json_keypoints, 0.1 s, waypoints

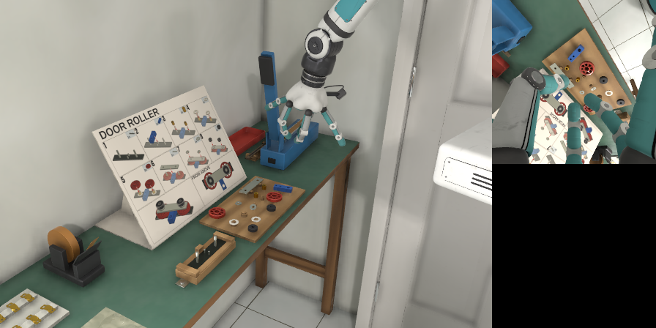R 600 75 185, 23 4 -97, -27 96 -3, 29, tips 0 -24 146, 113 -36 129, 13 18 146, -13 18 146, -113 -36 129. Camera -153 959 665, 65 -61 -44, -68 -73 1
{"arm": {"points": [572.0, 70.9, 301.2, 606.6, 51.4, 185.3, 593.4, 99.0, 183.9], "thumb": [0.0, -24.0, 146.5], "index": [112.8, -36.4, 129.0], "middle": [13.0, 17.9, 145.6], "ring": [-13.0, 17.9, 145.6], "little": [-112.8, -36.4, 129.0]}}

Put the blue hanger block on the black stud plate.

{"arm": {"points": [617.8, 77.1, 250.7, 633.8, 54.4, 131.2, 613.5, 101.0, 130.4], "thumb": [0.0, -23.8, 146.6], "index": [113.0, -36.2, 129.0], "middle": [13.7, 19.2, 146.3], "ring": [-13.7, 19.2, 146.3], "little": [-113.0, -36.2, 129.0]}}
